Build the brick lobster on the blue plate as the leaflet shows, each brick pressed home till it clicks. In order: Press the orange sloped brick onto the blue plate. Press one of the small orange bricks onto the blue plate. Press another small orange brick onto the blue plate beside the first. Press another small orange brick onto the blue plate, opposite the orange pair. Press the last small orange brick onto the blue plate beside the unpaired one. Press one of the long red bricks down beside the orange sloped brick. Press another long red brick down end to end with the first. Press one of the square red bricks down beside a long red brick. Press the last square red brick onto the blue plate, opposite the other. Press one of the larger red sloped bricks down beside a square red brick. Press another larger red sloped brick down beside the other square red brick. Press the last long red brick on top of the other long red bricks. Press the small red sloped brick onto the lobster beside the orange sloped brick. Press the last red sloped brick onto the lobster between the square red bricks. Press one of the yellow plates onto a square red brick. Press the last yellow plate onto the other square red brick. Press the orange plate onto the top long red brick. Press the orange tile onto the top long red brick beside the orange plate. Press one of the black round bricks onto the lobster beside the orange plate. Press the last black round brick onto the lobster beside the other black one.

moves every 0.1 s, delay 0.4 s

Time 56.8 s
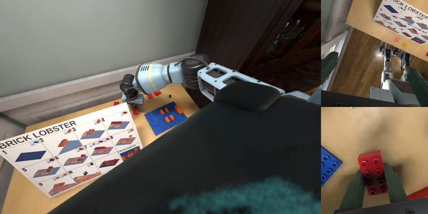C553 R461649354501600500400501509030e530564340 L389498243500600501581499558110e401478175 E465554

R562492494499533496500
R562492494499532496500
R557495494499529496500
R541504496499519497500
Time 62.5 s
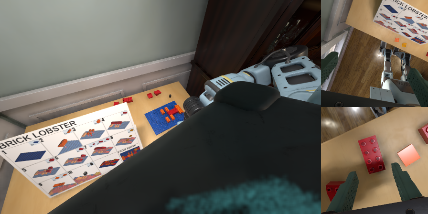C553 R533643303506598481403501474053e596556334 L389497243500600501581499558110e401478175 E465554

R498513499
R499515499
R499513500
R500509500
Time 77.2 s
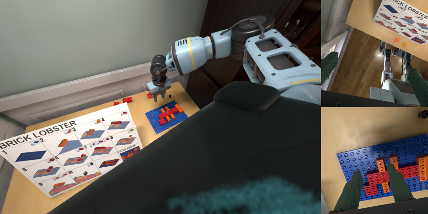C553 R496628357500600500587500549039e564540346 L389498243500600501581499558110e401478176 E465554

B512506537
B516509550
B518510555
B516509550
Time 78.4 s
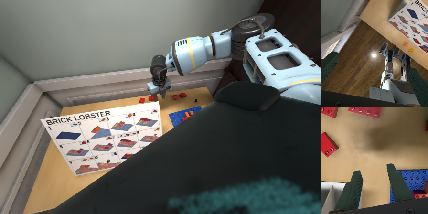C553 R496628357501600500587500549039e564540346 L389498243500600501581499558110e401478175 E465554

hold
R491504505500504500514
R480509512500509500500
R465516520500518500500
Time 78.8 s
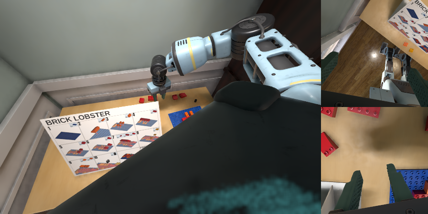C553 R496628357500600500587500549039e565540346 L389498243500600501581499558110e401478176 E465554

R455520526500527500500
R455521526499529500500
R458519524500527500500
R465518520500522500500
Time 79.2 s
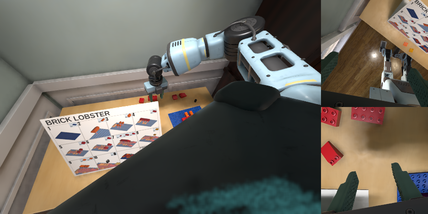C553 R490631361501600500591499541053e560541346 L389498243500600501581499558110e401478176 E465554

R475518514500514500500
R486515509501507500500
R494508505
hold
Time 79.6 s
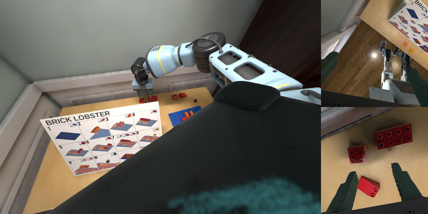C553 R471640371501600499600499501053e537551344 L389498243500600501581499558110e401478175 E465554

hold
hold
R500508500500500500492
R500516501500501500500
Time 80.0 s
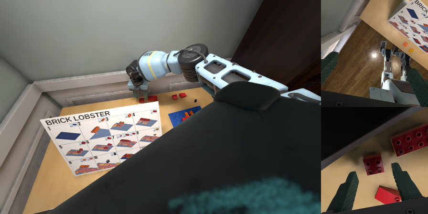C553 R466644375501600499600499492053e526557340 L389498243500600501581499558110e401478175 E465554

R500520500
R500516501
R500510500
R500504500500500501460
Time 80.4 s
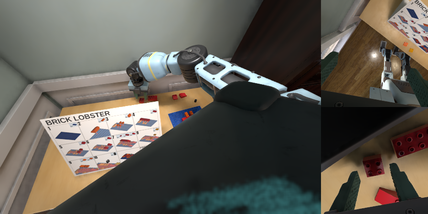C553 R466647375501600499600499492045e526558340 L389498243500600501581499558110e401478176 E465554

R501501500500500500460
R501500500500500500469
hold
R500498500
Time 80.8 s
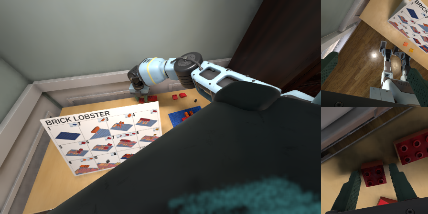C553 R466652375501600499600499491038e523563338 L389498243500600501581499558110e401478175 E465554

R501490499500502500500
R503481498500506500500
R511476495501517501500e522474513
R519478492502528501500
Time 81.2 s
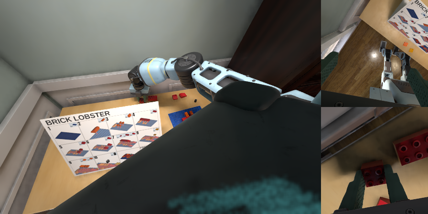C553 R466653375501600499600499491030e524563338 L389498243500600501581499558110e401478175 E465554

R524485489502534501500
R525494487502536501500
R526498488503536501500
R525499488503536500500
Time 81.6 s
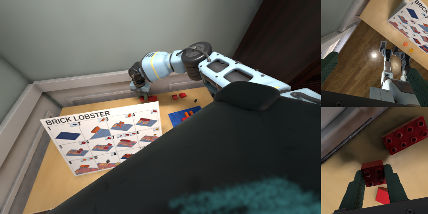C553 R469645374500600501596500473030e529557341 L389498243500600501581499558110e401478176 E465554

R526499487502536499500
R526498487502535499500
R527499488502536499500e518490501
R527499488502536499500e516490501
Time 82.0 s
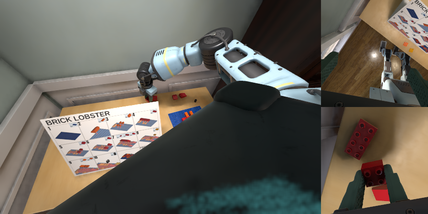C553 R480642368500600506569504428030e543548345 L389498243500600501581499558110e401478176 E465554

R527499487502536498500e520499500
R528499486502536497500e521506500
R527498487502536497500e520503499
R527499486501535497500
